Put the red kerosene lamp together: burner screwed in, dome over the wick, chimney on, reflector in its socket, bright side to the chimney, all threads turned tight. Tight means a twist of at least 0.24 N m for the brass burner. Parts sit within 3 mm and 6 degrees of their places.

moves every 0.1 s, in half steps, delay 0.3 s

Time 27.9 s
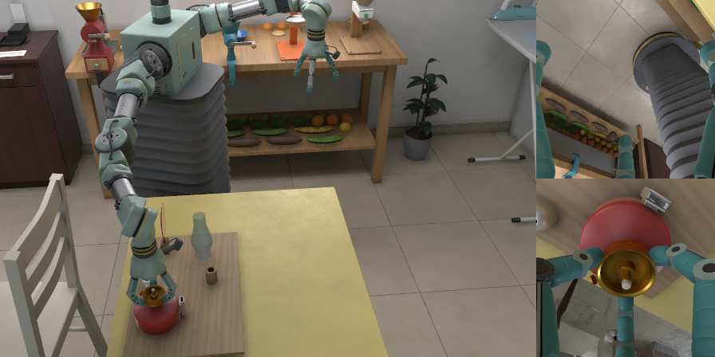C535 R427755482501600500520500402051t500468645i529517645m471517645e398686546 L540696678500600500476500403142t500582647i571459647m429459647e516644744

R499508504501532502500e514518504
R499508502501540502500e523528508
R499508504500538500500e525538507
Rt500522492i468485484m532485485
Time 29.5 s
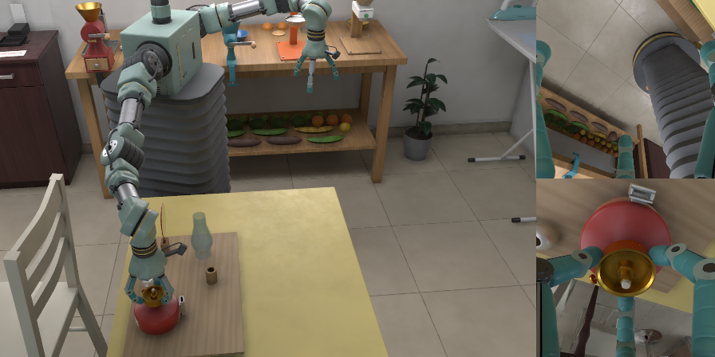C535 R427754482500600500498500400054t500466645i530517646m469518646e401692548 L540696678500600500476500403142t500582647i571459647m429459647e516644744

R495490506498410501500t500492500i506504500m494503500e494472493
R498494507499388498500t500493501m495502501e499480496
R497496505499376498500t500496501i503502501
R497496505500374500500t500499501i502501501
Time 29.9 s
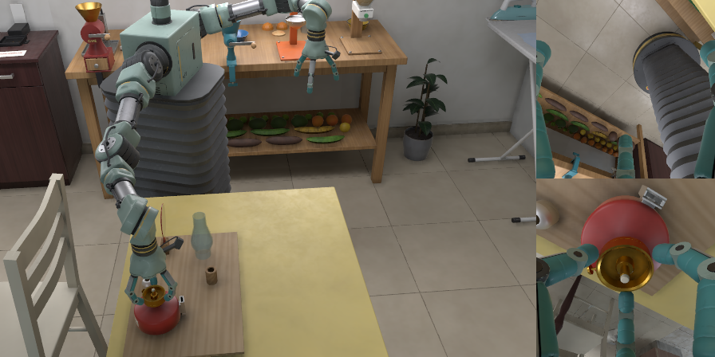C535 R427752482500600500525500403062t500461646i533520646m467520646e398689547 L540695678500600500476500403142t500582647i571459647m429459647e516644744

R497496505498372501500m499500500
R497496505498372501500
R498496507500370500500
R498496507500372500500
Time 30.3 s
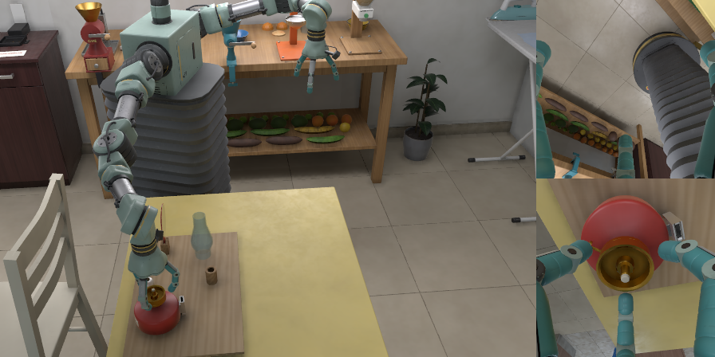C535 R427752482500600500584500446072t500456647i538522647m462522647e397686546 L540696678500600500476500403142t500582647i571459647m429459647e516644744

R498496507500372500500
R497496505500372500500
R497496505500370500500
R497496505498370499500
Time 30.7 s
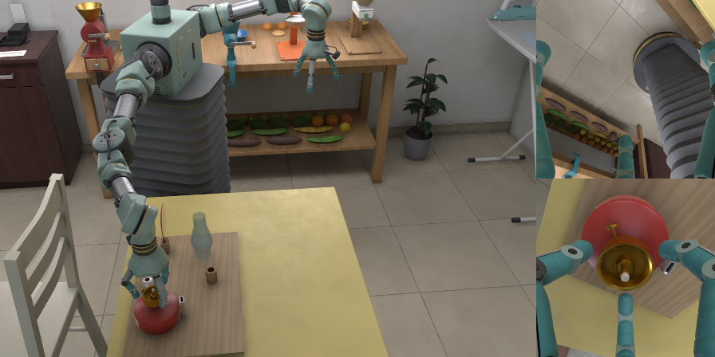C535 R427752482500600500595500532072t500456647i538522647m462522647e397684546 L540696678500600500476500403142t500582647i571459647m429459647e516644744

R495496506498372499500
R495496506498372501500
R498496507500372500500
R497496505500372500500
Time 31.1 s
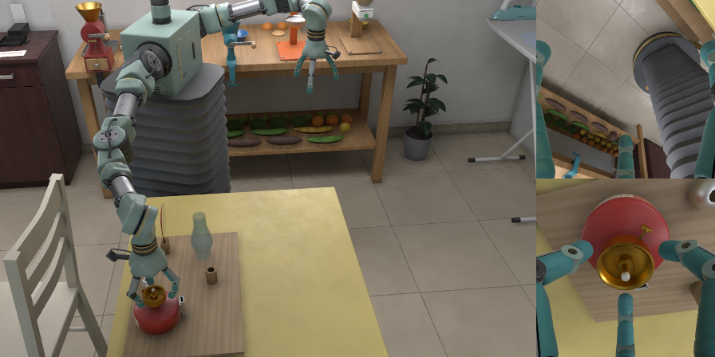C535 R427752482500600500543500590072t500456647i538522647m462522647e396683546 L540696678500600500476500403142t500582647i571459647m429459647e516644744

R499496504500372500500
R497496505498370501500
R497496505498370501500
R495496506500372500500
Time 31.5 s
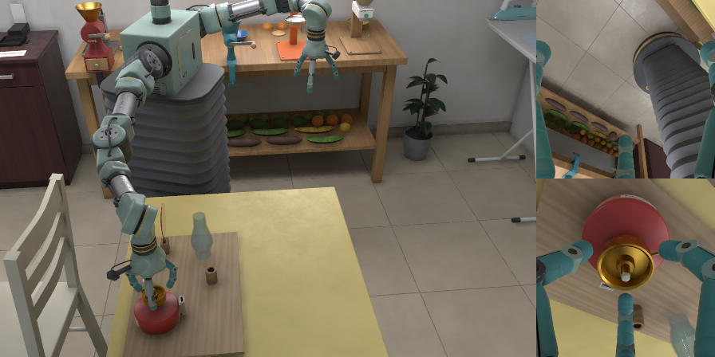C535 R427752482500600500466500594072t500456647i538522647m462522647e397682545 L540696678500600500476500403142t500582647i571459647m429459647e516644744

R498496507500372500500
R498498507499372498500
R497496505499370498500
R497496505500372500500
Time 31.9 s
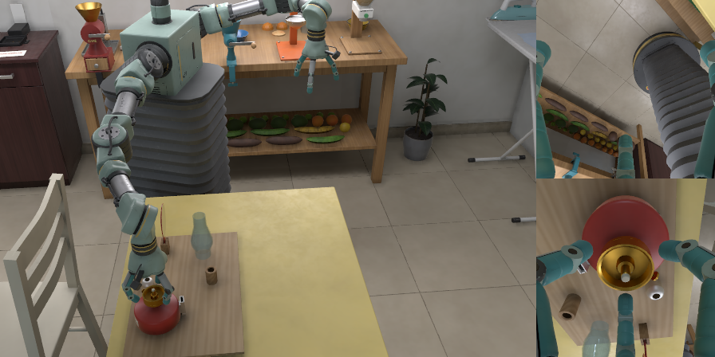C535 R426752482500600500413500550072t500456647i538522647m462522647e397681545 L540696678500600500476500403142t500582647i571459647m429459647e516644744

R499496504498372501500
R500498506498372501500
R497496505500370500500
R497496505500374500500
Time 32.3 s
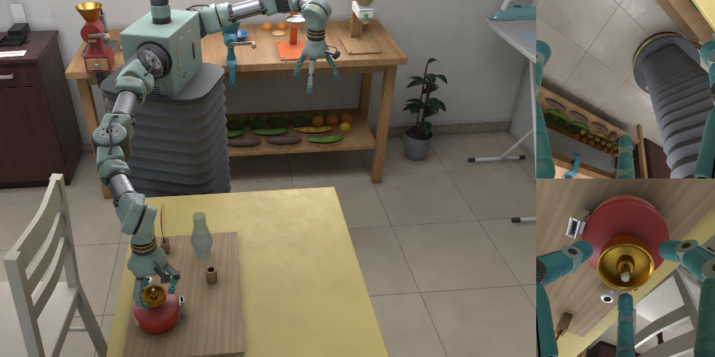C535 R427752482500600500407500464072t500456647i538522647m462522647e397680545 L540696678500600500476500403142t500582647i571459647m429459647e516644744

R497496505500392500500
R497498505500414500500
R497498505500442500500
R497500505499464498500
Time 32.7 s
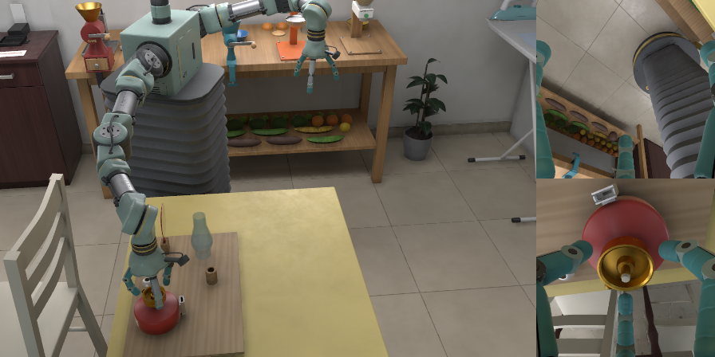C535 R427752482500600500451500413072t500456647i538522647m462522647e397680545 L540696678500600500476500403142t500582647i571459647m429459647e516644744

R500502506499478498500
R502504506500484500500
R500504506500484500500e518492497
R497502505498488501500
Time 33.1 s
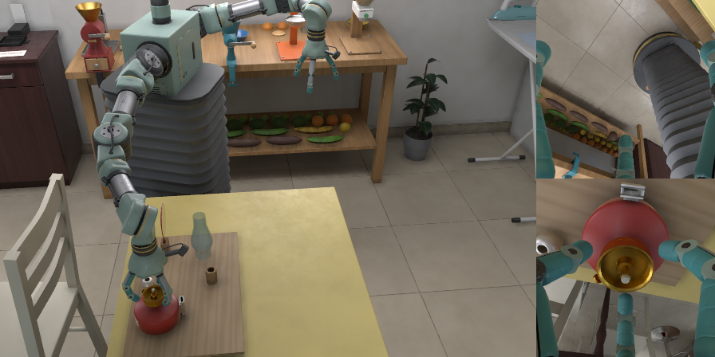C535 R427753482500600500484500401072t500456647i538522647m462522647e397680545 L540696678500600500476500403142t500582647i571459647m429459647e516644744

R493498504
hold
hold
hold
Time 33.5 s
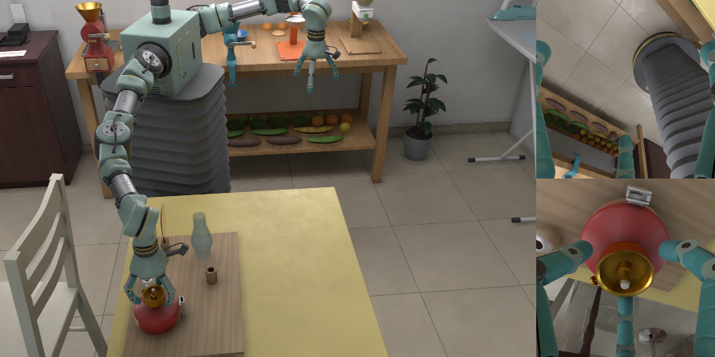C535 R427754482500600499494499400072t500456647i538522647m462522647e397678545 L540696678500600500476500403142t500582647i571459647m429459647e516644744

hold
Rt500508500i493496500m507496500
Rt500512500i490494500m510494500
Rt500512500i489494500m510494500
Rt500503499i496497499m504498499
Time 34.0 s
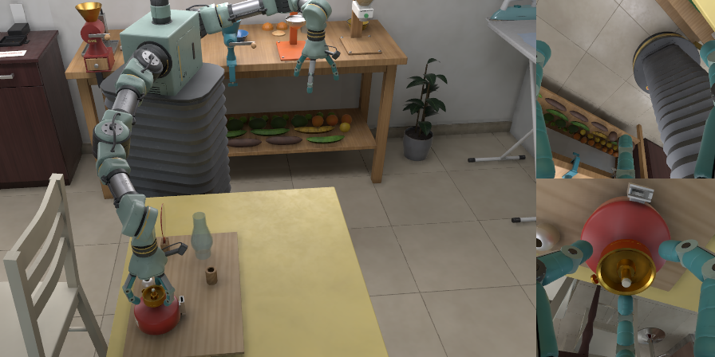C535 R427754482500600499493499400072t500456647i538522647m462522647e397678545 L540696678500600500476500403142t500582647i571459647m429459647e516644744

Rt500510496i487492495m514492495
Rt500519493i475486489m525486489
R497498505t500525490i469482484m531482484
R497502505t500525490i469482484m531482484
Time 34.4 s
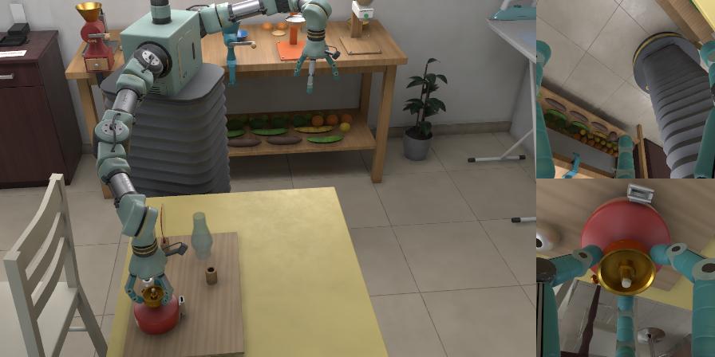C535 R427754482500600499493499400055t500466647i531518647m469518647e397678545 L540696678500600500476500403142t500582647i571459647m429459647e516644744

R497504505i469483484e518504499
R499508504e522502498
R499510502500512500500
R499512502502536499500
R499512502502566499500
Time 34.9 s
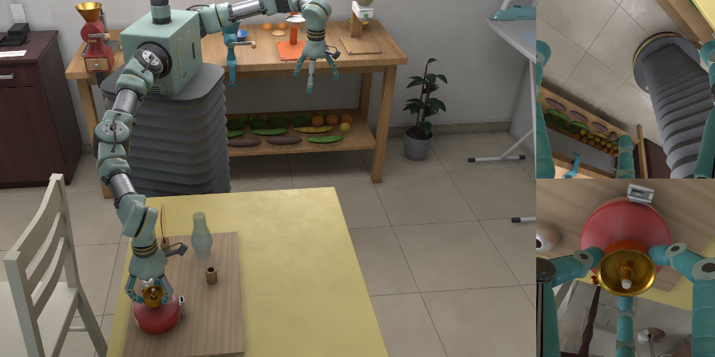C535 R426754482500600499493499400051t500468646i529517646m471517646e397678545 L540696678500600500476500403142t500582647i571459647m429459647e516644744

R499512502502596499500
R499514502501616502500
R499514502501626502500
R499516502502628501500
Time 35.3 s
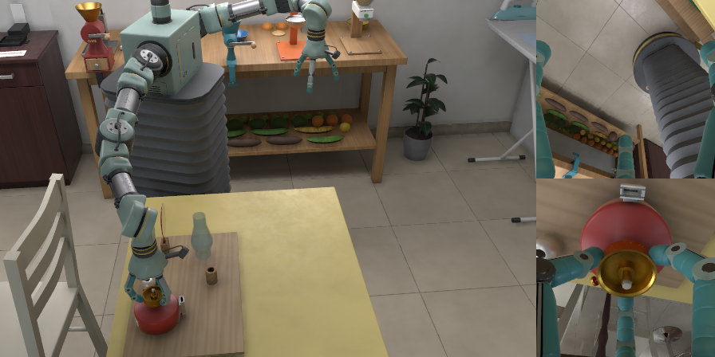C535 R426755482501600500475500403050t500468645i529517646m471517645e399678545 L540696678500600500476500403142t500582647i571459647m429459647e516644744

R499516502502628499500
R499516502502626499500
R499518502501626502500
R497518503502628501500
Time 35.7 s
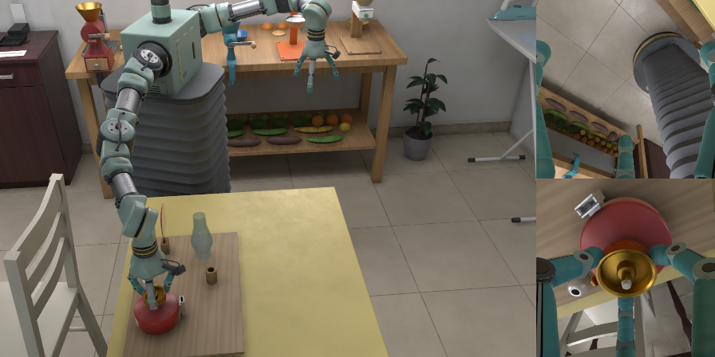C535 R427755482500600500417500445050t500468646i530516646m471517645e400678545 L540696678500600500476500403142t500582647i571459647m429459647e516644744

R497520503502628501500
R497520503502628499500
R497522503502628501500
R497522503502628501500
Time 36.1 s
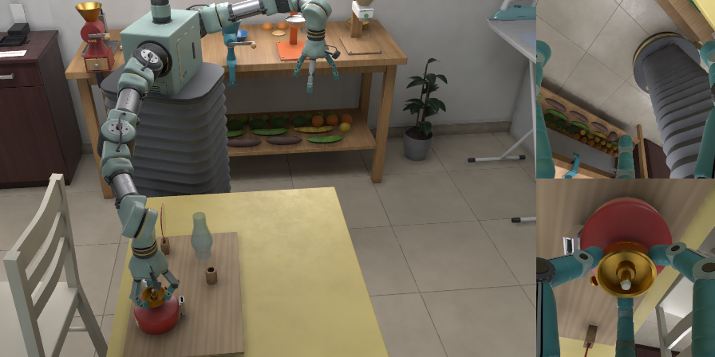C535 R427755482500600499402501519050t500468646i529516646m471517645e400679545 L540696678500600500476500403142t500582647i571459647m429459647e516644744

R497522503502628501500
R497522503501626502500
R497522505502626501500
R497522505502626501500
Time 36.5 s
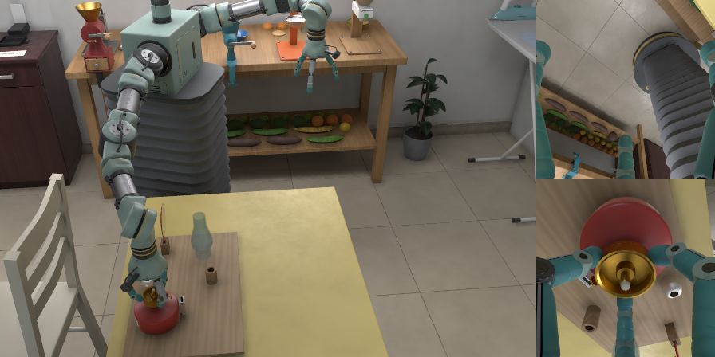C535 R426755482501600500453501588050t500467646i529516645m470516645e401679545 L540696678500600500476500403142t500582647i571459647m429459647e516644744

R497522505502628499500
R499520504502628499500
R499520504502628499500
R499522504502628501500
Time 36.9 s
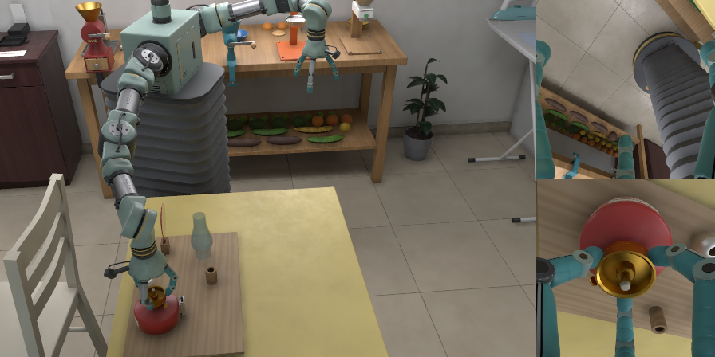C535 R426755482501600499519500598050t500468645i528516645m470516645e400679545 L540696678500600500476500403142t500582647i571459647m429459647e516644744

R499522504502628501500
R499520504502628501500
R499520504502626499500
R499520504502626499500
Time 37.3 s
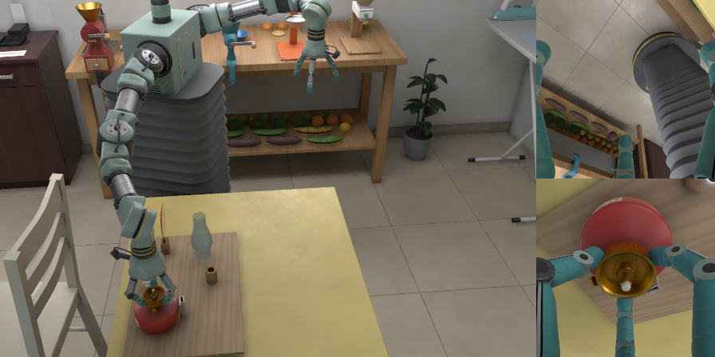C535 R426755482501600499588500548050t500468645i528517645m470517645e399679545 L540696678500600500476500403142t500582647i571459647m429459647e516644744

R499520504502626499500
R499520504502628501500
R501520504502628501500
R501520504502624501500
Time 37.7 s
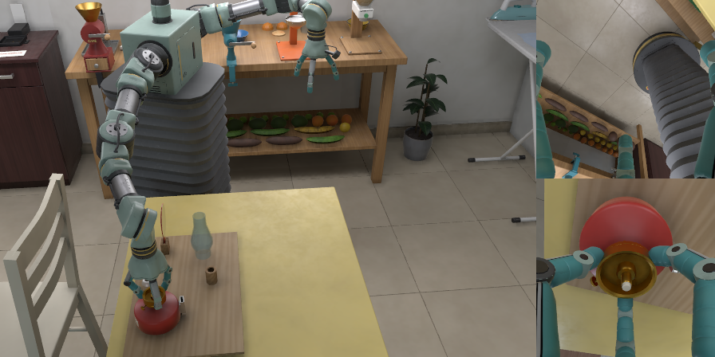C535 R426755482501600499598499481050t500468645i529517645m470517645e399679545 L540696678500600500476500403142t500582647i571459647m429459647e516644744

R501520504502612499500
R501520504502590499500
R501520504502556499500
R501520502502530499500e514526504
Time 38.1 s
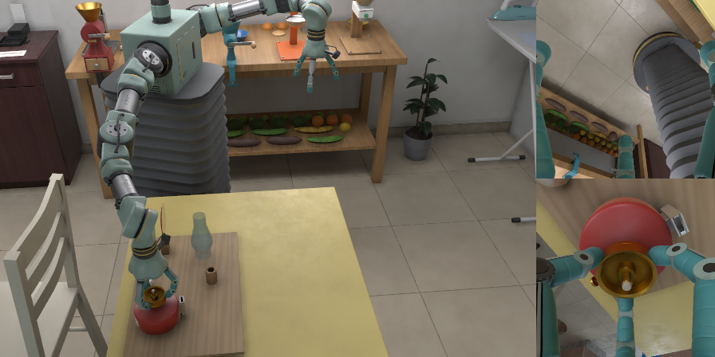C535 R426756482500600499557499418050t500468645i529517645m470517645e399680545 L540696678500600500476500403142t500582647i571459647m429459647e516644744

R505520503500516500500e508538506
R503520503501514502500e509544510
R501520504501514502500e509546510
R501520504502514499500e513542509
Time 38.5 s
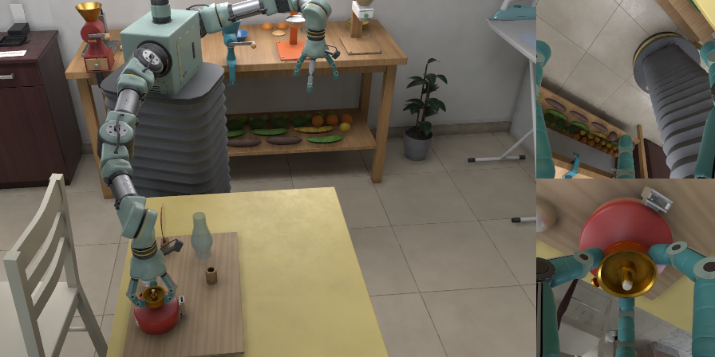C535 R426756482501600500517499402050t500468645i530515645m472518645e399682545 L540695678500600500475500403142t500582647i571459647m429459647e516644744

R499520504502516499500e513540509
R499520504502520499500e520544511
R499520504500526500500e524550512
R499520502502526499500e529540512
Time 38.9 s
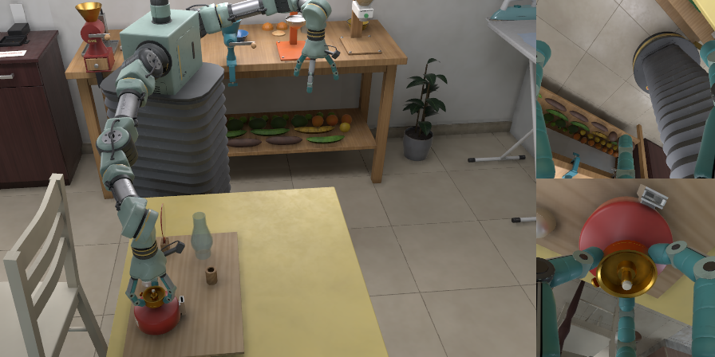C535 R426756482501600499510499400050t500468645i531515645m472518645e399687546 L540696678500600500475500403142t500582647i571459647m429459647e516644744

R499520502502520501500
hold
hold
hold
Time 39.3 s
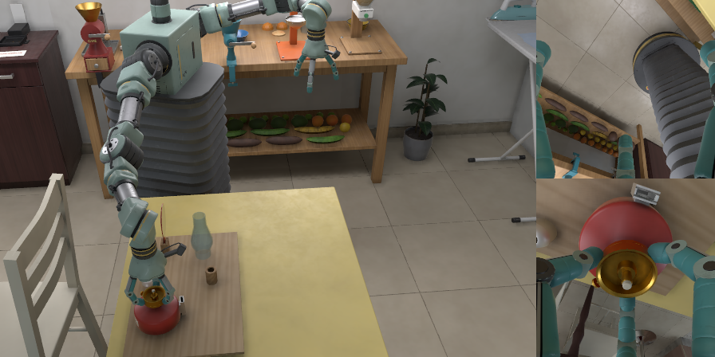C535 R426756482501600499498499400050t500468645i531514645m473519645e401692548 L539695678500600500476500403142t500582647i571459647m429459647e516643744

R499514504500498500500t500521492i471487488m524483489
R499508504500494500500t500509498i487495497m510493497
R501502504500490500500t500499500i500500501m500500501
R501496504501490502500t500498500i501500500m499501500
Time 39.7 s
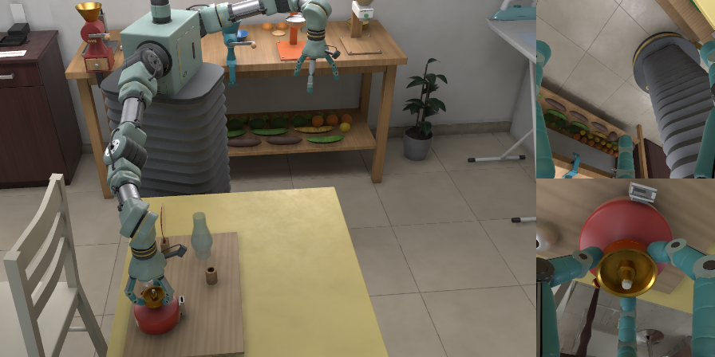C535 R426756482500600500495500400051t500467645i532513645m474519644e403692548 L540696678500600500476500403142t500582647i571459647m429459647e516644744

R499482504501490502500t500498500i502501500m498502500e494484495
R499466504500490500500t500497500i503502500m498502500e488472493
R497446505499486498500t500495500i503504500m496502500e481464491
R496440509499476498500t500495501i502505501m495501501e477462492
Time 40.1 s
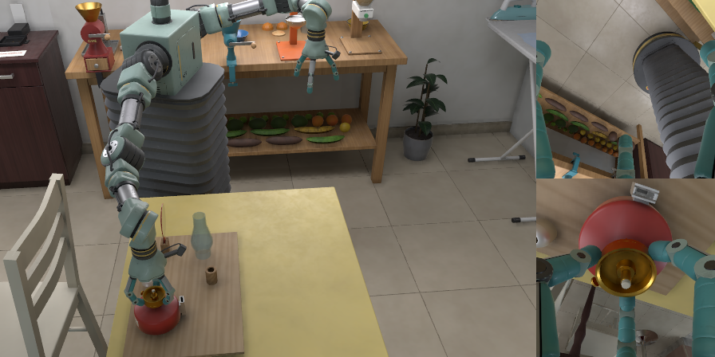C535 R426756482500600500500500400054t500465646i533514646m471519645e401693548 L540696678500600500476500403142t500582647i571459647m429459647e516644744

R489448520500456500500e460460493
R484464532500440500500i501503501m497500501e439454497
R483482534500442500500m498500501e441454498
R486490531500454500500e458456498
